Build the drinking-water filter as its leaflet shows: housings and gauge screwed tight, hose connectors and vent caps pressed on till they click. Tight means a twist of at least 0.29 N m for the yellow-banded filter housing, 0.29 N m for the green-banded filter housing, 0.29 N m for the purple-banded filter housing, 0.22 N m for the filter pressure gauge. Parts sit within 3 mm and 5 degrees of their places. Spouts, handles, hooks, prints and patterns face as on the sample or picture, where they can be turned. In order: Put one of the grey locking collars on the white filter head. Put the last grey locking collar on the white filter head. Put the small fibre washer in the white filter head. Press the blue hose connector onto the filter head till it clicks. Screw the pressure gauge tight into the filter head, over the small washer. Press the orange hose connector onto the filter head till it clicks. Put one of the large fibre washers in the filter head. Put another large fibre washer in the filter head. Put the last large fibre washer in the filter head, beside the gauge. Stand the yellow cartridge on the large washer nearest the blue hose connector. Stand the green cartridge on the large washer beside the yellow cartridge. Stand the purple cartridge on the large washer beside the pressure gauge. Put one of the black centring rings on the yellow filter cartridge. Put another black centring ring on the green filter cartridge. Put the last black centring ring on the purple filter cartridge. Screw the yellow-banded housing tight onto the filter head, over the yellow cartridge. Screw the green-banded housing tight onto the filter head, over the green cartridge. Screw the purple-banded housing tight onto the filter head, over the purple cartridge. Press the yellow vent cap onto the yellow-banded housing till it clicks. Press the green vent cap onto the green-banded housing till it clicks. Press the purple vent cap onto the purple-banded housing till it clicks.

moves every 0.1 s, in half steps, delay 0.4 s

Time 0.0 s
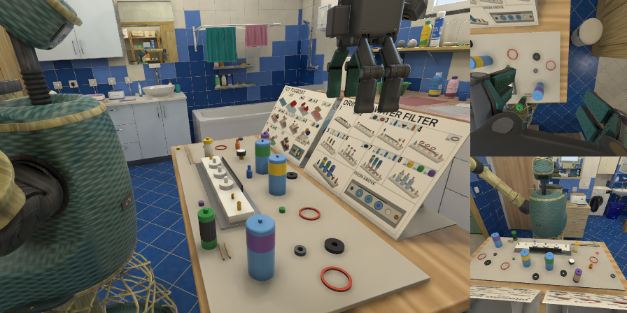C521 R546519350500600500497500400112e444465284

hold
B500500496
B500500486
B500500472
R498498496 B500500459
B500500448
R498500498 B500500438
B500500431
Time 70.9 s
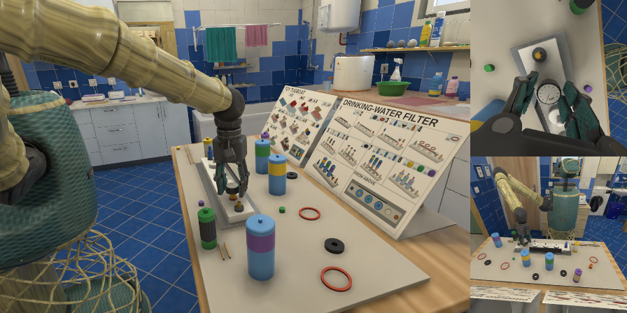C521 R494586413500600500404500528048e426481325

R500500502500392498500e513546473
R500500500500392500500e514544475
R498500500500392500500
R498500502500394500500e512536481
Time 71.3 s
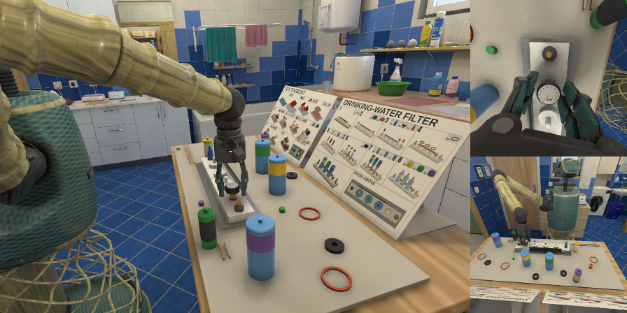C521 R494586413500600500401500489049e428487321

R498500502500394500500
R500500500500396498500e511536485
R500498500500396498500
R500500500500396500500e509528489
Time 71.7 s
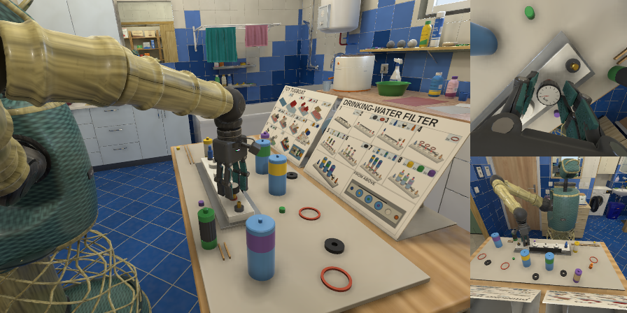C521 R494586413500600500440500420049e430496315

R500500502500396500500
R500502500500396500500e509528491
R498498500500396498500
R500500502500396498500e507526491
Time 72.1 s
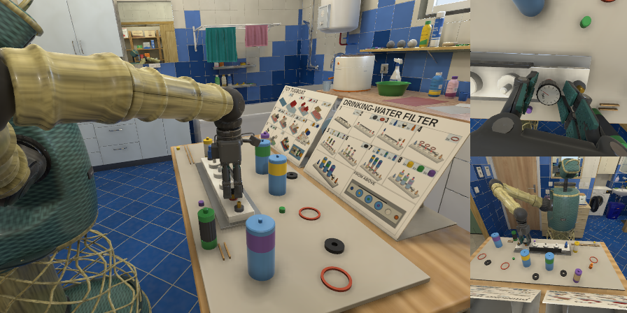C521 R494586413500600500514500401049e433503312

R500498502500396500500
R500500500500396500500e505522493
R498500500500394498500
R498500500500394498500e505522493
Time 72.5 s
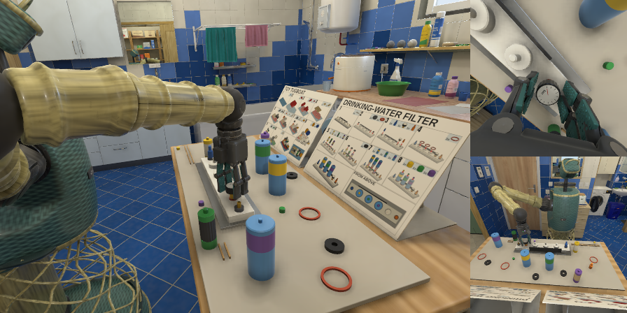C521 R494586413500600500580500440049e434508309

R500498502500396500500
R500500502500396500500e506518495
R498500500500396500500
R498500500500396498500e506520495
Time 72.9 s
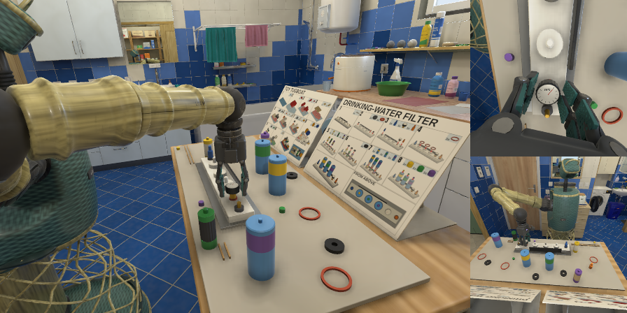C521 R494587413500600500599500514049e435513308

R500498502500398498500
R500500500500414500500
R500500500500434500500e504514500
R498500500500464500500
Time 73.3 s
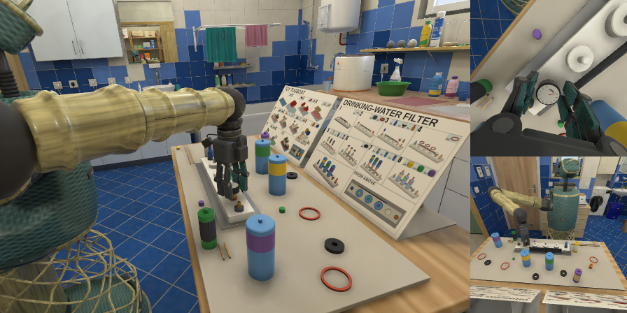C521 R494586413499600500561500579049e436517307

hold
R500498502
hold
hold
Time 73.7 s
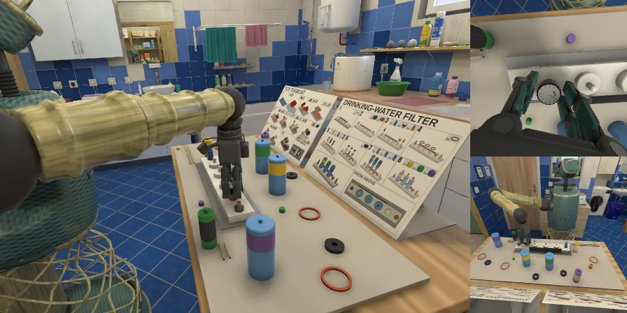C521 R494586413500600500501500600049e437520306

R498500500500500500481
hold
R500498502500504500500
R500498500500530500500
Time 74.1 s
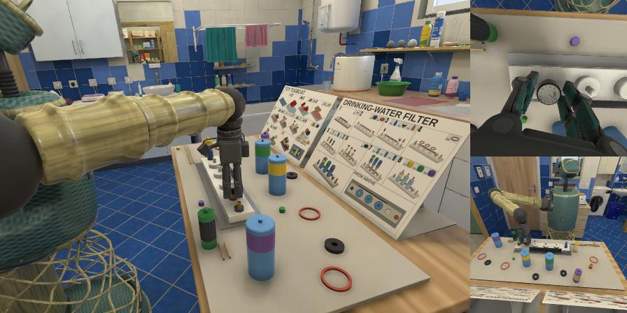C521 R494586413500600500496500600049e437521306

R500498500500558500500
R500498500500582500492e498488504
R500498500500598500500
R500498502500604500500e497484506
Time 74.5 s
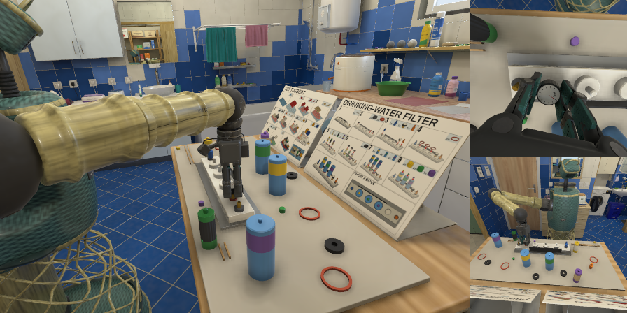C521 R494587413500600500497500600037e437520306

R500498502500606500500
R500498502500606502500e497484506
R500498500500606502500
R500498502500604502500e497482506
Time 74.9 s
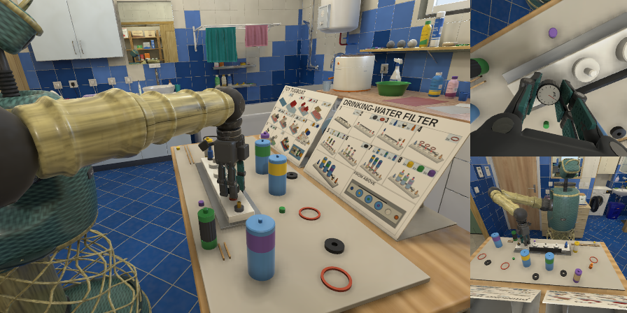C521 R494587413500600500551500586037e437518307

R500498502500606502500
R500498502500606502500e497480506
R500498502500606502500
R500498502502606502500e495478509
